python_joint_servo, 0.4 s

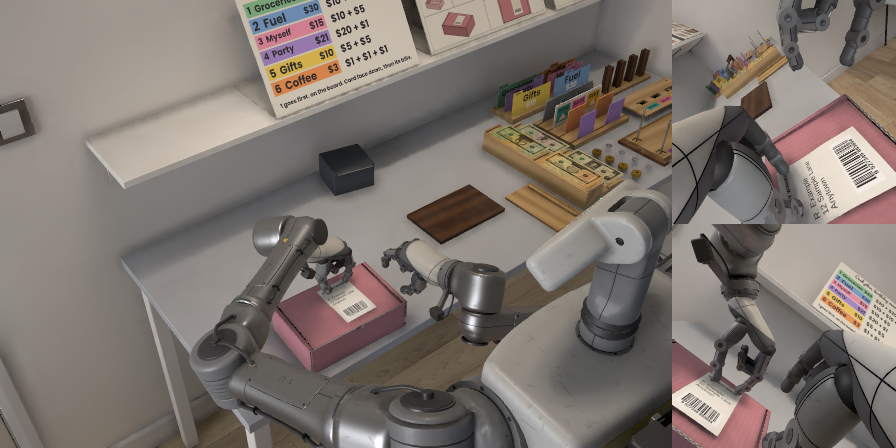R joints 24 33 -54 127 -25 -75 65, 581 -94 158, 56 7 -82, 82 10 57, 30, tips 13 19 134, 17 83 135, 6 47 80, -11 43 71. L joints 64 30 -60 79 92 -55 -36, 690 -21 94, 1 -11 -99, -9 99 -11, 16, tips 15 -28 134, 16 -73 135, 7 -47 81, -11 -43 71. Torso joints 702. Base. Camera -282 588 1198, 65 -41 -63, -55 -83 -3
right.servo_j([0.414, 0.570, -0.948, 2.213, -0.430, -1.310, 1.140])
right.gripper.move(0.030)
right.move_thumb(0.013, 0.019, 0.134)
right.move_index(0.017, 0.083, 0.135)
right.move_middle(0.006, 0.047, 0.080)
right.move_ring(-0.011, 0.043, 0.071)
left.servo_j([1.111, 0.526, -1.044, 1.385, 1.614, -0.958, -0.621])
left.gripper.move(0.016)
left.move_thumb(0.015, -0.028, 0.134)
left.move_index(0.016, -0.073, 0.135)
left.move_middle(0.007, -0.047, 0.081)
left.move_ring(-0.011, -0.043, 0.071)
torso.move(0.702)
base.move(0.000, 0.000, 0.000)

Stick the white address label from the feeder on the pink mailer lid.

right.servo_j([0.442, 0.916, -0.758, 2.339, 0.131, -1.182, 1.016])
right.gripper.move(0.041)
right.move_thumb(0.011, 0.010, 0.133)
right.move_index(0.016, 0.092, 0.135)
left.servo_j([1.169, 0.526, -1.107, 1.404, 1.576, -0.999, -0.531])
left.gripper.move(0.035)
left.move_thumb(0.012, -0.011, 0.135)
left.move_index(0.016, -0.076, 0.135)
base.move(0.000, 0.000, 0.001)
